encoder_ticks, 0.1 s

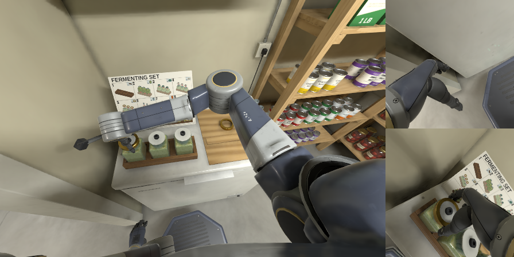R joints -11 91 -99 78 56 -73 79, 475 165 1003, 1 -3 -100, 96 29 0, 90, tips 15 -6 124, 24 99 126, 6 99 125, -10 40 66, -21 39 60. L joints 87 -21 7 51 57 -50 -139, 171 237 521, 0 0 -100, -100 1 0, 96, tips 15 12 123, 21 -106 124, 4 -106 125, -13 -107 122, -28 -104 102. Torso joints 629. Base. Head -14 52. Camera 106 -18 1483, 60 -15 -79, -25 -97 0
1928,3081,923,2936,2680,1214,2950,90,15,-6,124,24,99,126,6,99,125,-10,40,66,-21,39,60,3036,1808,2123,2633,2691,1482,469,96,15,12,123,21,-106,124,4,-106,125,-13,-107,122,-28,-104,102,629,0,0,2048,1885,2636

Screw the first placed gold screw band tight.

2018,3087,921,2968,2768,1408,2646,90,14,-6,124,24,99,126,6,100,125,-10,40,66,-21,39,60,3036,1805,2123,2639,2690,1481,472,96,15,12,123,21,-106,124,4,-106,125,-13,-107,122,-28,-104,102,627,0,0,2048,1886,2635
